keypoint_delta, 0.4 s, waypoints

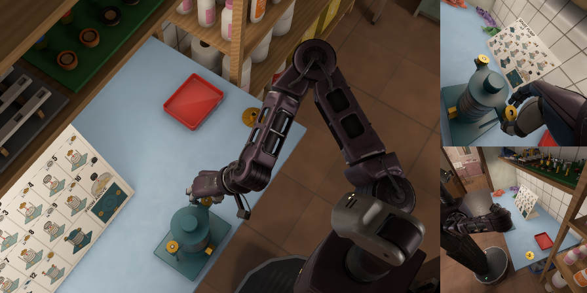R -26 1130 364, 0 100 0, -99 0 12, 32, tips 13 17 105, 20 61 106, 6 62 106, -9 34 56, -18 34 49. Base. Camera 1305, 1 91 41, 100 -1 0

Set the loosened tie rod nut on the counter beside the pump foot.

R499501500478500503524500497t500506500i500492500m500493500r500500500l501499501 B500500500
